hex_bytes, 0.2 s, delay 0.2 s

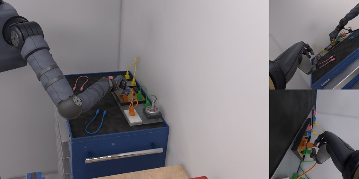R 10 775 1516, 78 54 32, -31 -11 94, 1, tips 17 34 107, 19 56 108, 6 44 67, -10 40 60, -21 39 54. L -432 718 1679, 74 67 -3, -67 74 4, 8, tips 17 -30 106, 18 -64 108, 6 -43 74, -10 -40 66, -21 -39 60. Base. Camera 841, 3 45 89, 100 -6 0

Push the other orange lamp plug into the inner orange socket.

80C80880F800800800FFF7FE7F380D80181B81280080D80D801810814800800800800800800800800800E85800800800800800800800800800800800800800800800800800800
